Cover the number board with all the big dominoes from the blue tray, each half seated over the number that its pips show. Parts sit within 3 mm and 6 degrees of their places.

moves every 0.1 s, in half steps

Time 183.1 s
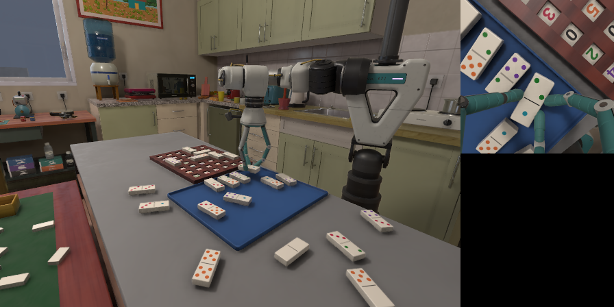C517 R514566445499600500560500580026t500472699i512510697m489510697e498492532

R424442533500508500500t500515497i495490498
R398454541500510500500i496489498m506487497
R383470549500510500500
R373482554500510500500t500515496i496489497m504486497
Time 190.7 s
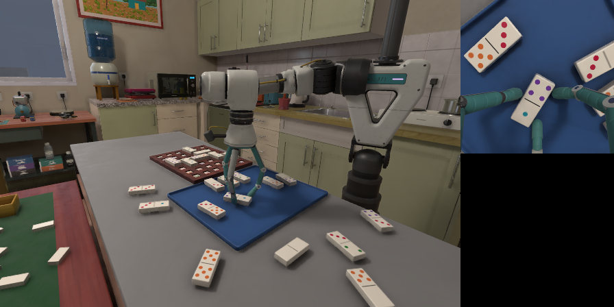C517 R503572400500600500537500593046t500470699i526515700m475515699e489505487

Rt500505500i496497500m504498500
Rt500499500i499500500m504497500
Rt500499500m504497500
Rm504497500
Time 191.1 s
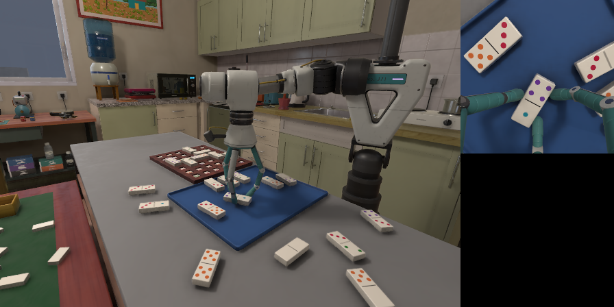C517 R503572400500600500537500593040t500472700i523514700m479513700e489505487

Rt500503499i497498499m502498499
Rt500509497i490494497m507495497
R504492502t500514496i484490495m513491495
R504486502t500515496i485490495m515490495
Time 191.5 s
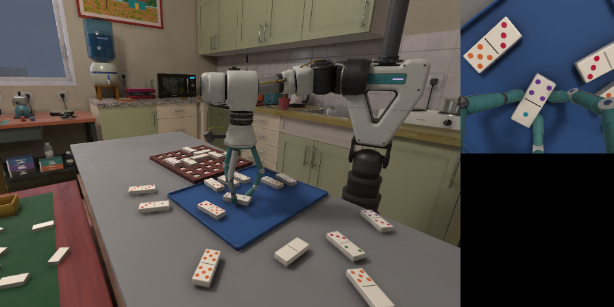C517 R503572400500600500537500593033t500474699i517512698m483512699e489505487

R504470502t500515496i490491496m513488495
R500454504500496500500i490490496m511490496
R488440520500488500500t500514497m509490496
R473434544500478500500
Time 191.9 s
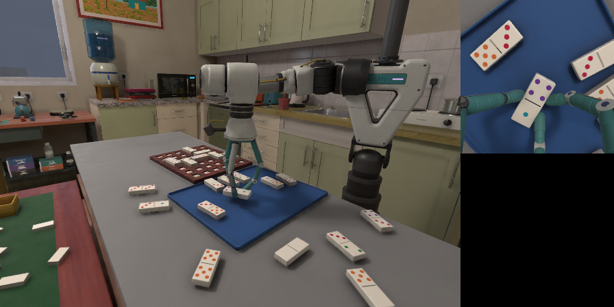C517 R502567400500600500536500593027t500474699i513511697m488512698e489503488

R453440577500470500500
R437452599500464500500i493491497m507489497
R425470615500460500500
R421482623502458500500
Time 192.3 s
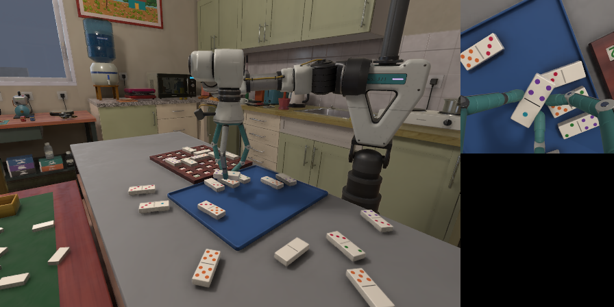C517 R493559413500600500519500598027t500473699i513511697m488511698e489499502

R420490625502458500500i491491496m510491495
R422494625502458500500
R422496625500458500500
R420498625500456500500i493491497m507490497
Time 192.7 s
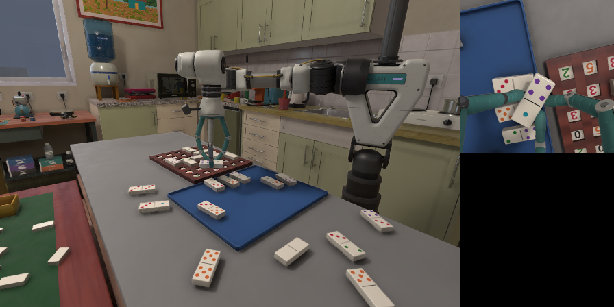C517 R482558430500600500499500600026t500473699i512511697m490511697e493495520

R420496625500456500500
R420496625500456502500
R420496625500458502500
R420496625500458502500
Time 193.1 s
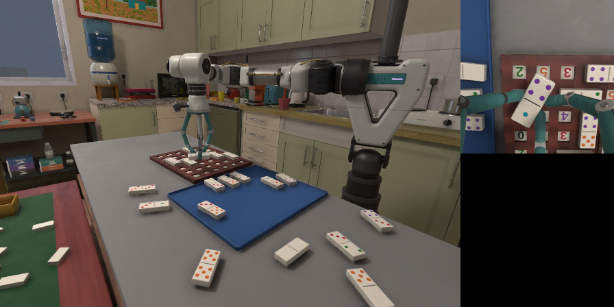C517 R467558452500600500473500596026t500473699i512511697m490511697e500490535

R420496625500458500500m506489497
R420496625500458500500e535482554
R420500625500458500500
R423504623500458502500
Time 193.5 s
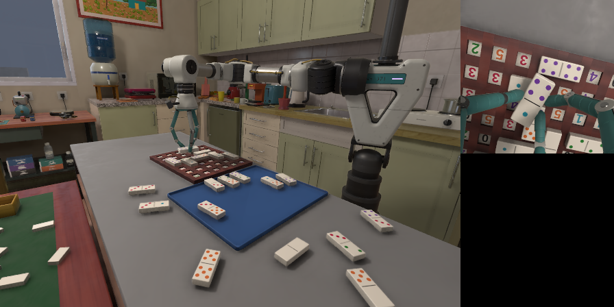C517 R454558471500600500452501588026t500473699i511511697m489511697e506487545

R429512613502460502500
R439520599502464502500
R455526573502472502500
R471530548500478502500
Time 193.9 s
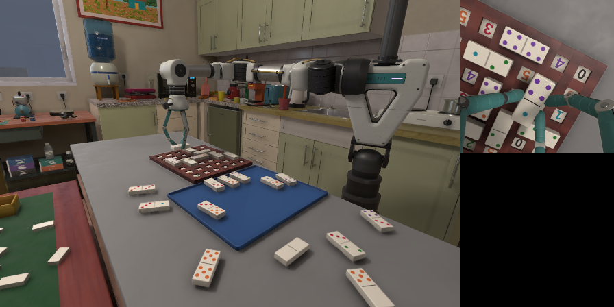C517 R443561487500600500436500576026t500473699i511511697m489511697e509485549

R484524526t500515496i494490497m505489497
R494512512
hold
hold
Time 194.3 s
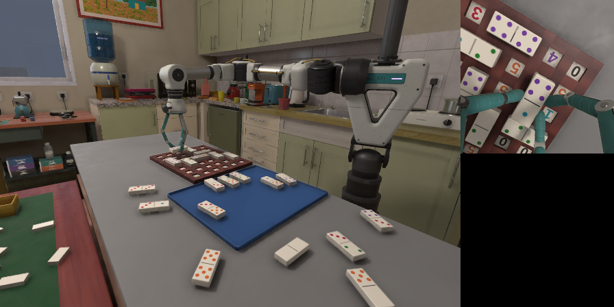C517 R440565491500600500431500573026t500473699i511511697m489511697e509485550

hold
R506510500
R506522498
R506530498
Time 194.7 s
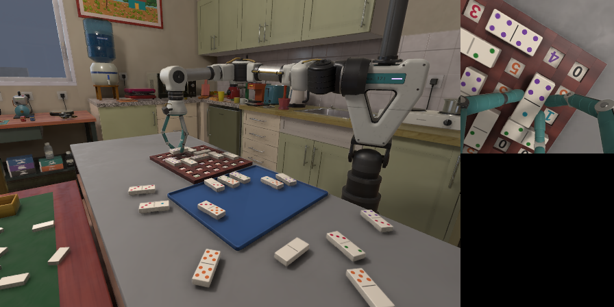C517 R441566491499600500431500573026t500473699i511511697m489511697e509485550

R504528498
R504522498i495490497m505488497
R504514500
hold
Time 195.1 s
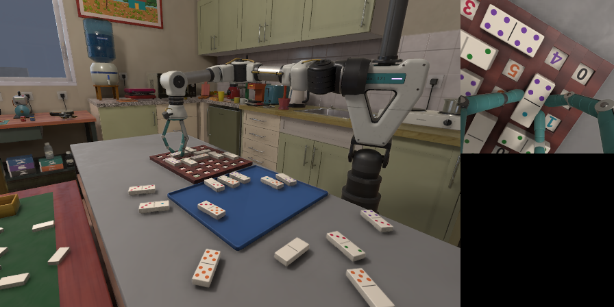C517 R441571490499600500431500573026t500473699i511511697m489511697e509485549

Ri493492497m508491496
hold
hold
Rt500513497i495492498m506492497
Rt500506499i503497500m497496500
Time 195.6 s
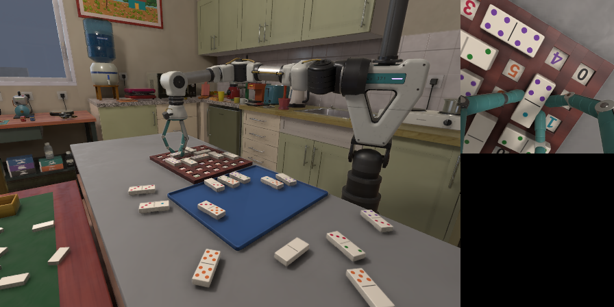C517 R441571490499600500431500573026t500474699i511511697m489511697e509485549

R502498500t500499500i512502502m488502502
R502496500t500496500i515504502m485504502
R502490500t500496501i515503502m484504502
R504480500t500497501i509503501m489503501
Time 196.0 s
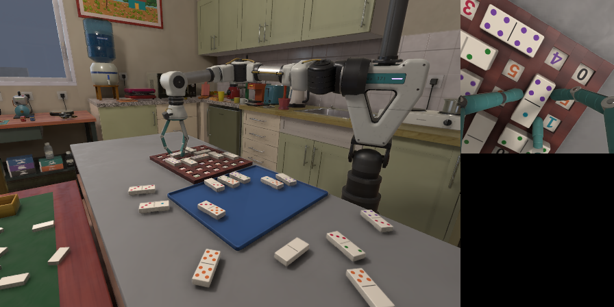C517 R441571490500600500431500573045t500470699i525515699m476515699e509485549

R504464496500502500500t500499501i502501501m495501501
R502450486500504500500i499500500m501500500
R497442458500510498500t500501500
R491444424500514500500m503499500
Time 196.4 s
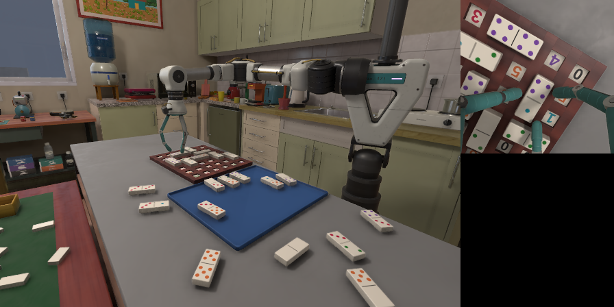C517 R441565489500600500433500574050t500469700i527515700m472516700e508485548

R487454390500518500500i499500500
R486468366500522500500
R484480356500524500500
R484488350500524500500
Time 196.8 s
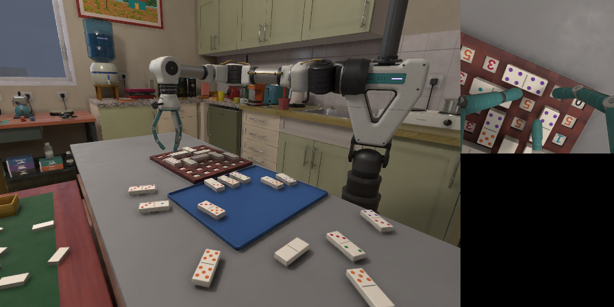C517 R438559470500600500441500581048t500470700i526515699m474515700e500490536

R484494348500524500500e440534369
R484496348500524500500
R484496348500524500500
R482496348500524502500
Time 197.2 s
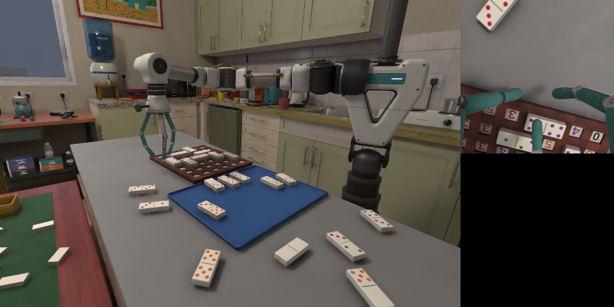C517 R436559449501600500451501587048t500470700i526515699m474515700e492495516

R484504348500524502500
R484512352500524502500
R486526368500522502500
R489536388500520502500
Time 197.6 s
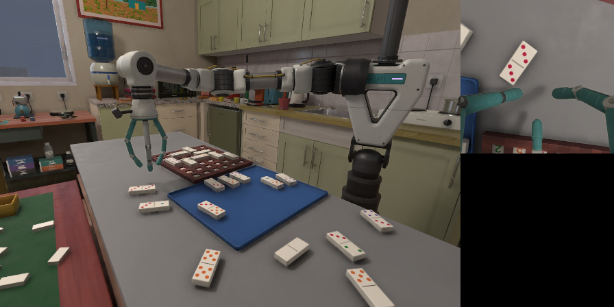C517 R432561423501600500464500593048t500470700i526515699m474515700e488497493

R493544422500516502500
R497544452500512502500
R502532478500508502500
hold
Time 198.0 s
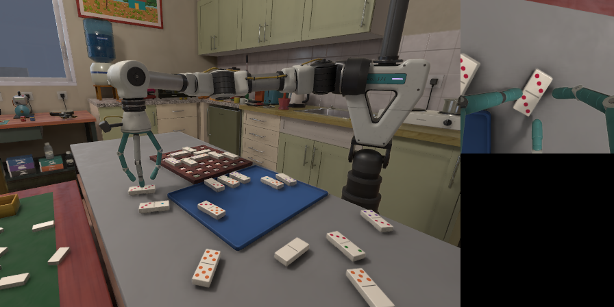C517 R431568413501600501471500596048t500470700i526515699m474515700e489500482

hold
hold
hold
R502506500
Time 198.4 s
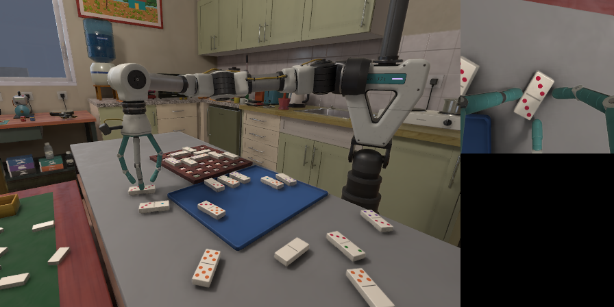C517 R431569412500600500472500596048t500470700i526515699m474515700e489500482

R500514500
R500520500
R500518500
hold
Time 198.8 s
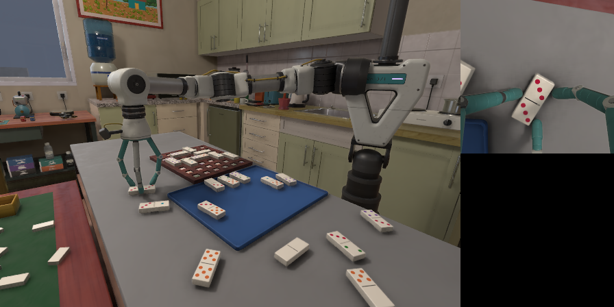C517 R431572412500600500472500596048t500470700i526515699m474515700e489501481

hold
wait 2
R504498500t500504500i498499500m503498500
R504500500t500506500i496497500m505497500
Rt500506500
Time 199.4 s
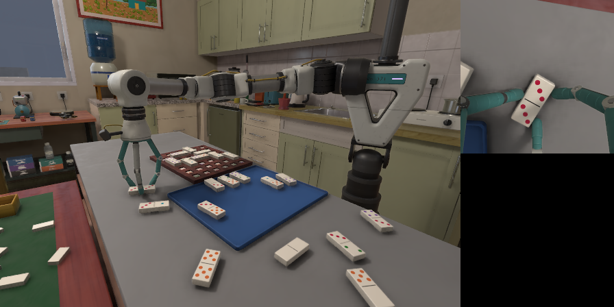C517 R431572412500600500472500596044t500472700i525515699m475514700e489501481

Rt500501500i496497500m501500500
R504498502i496497500
Ri495497500
Ri495497500
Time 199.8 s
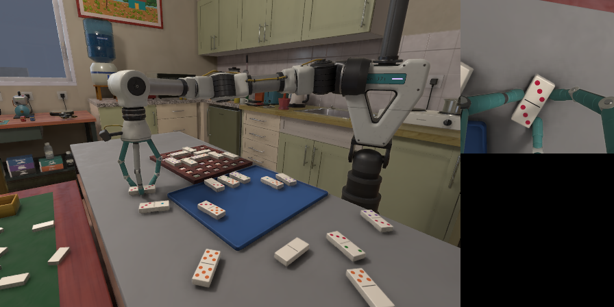C517 R431573412500600500472500596040t500472700i522513700m477514700e489502481

Rt500507498i495496498m507495498
R504492502t500513496i490493496m514492496
R504486500t500517495i485489494m518489494
R504470500m513490495
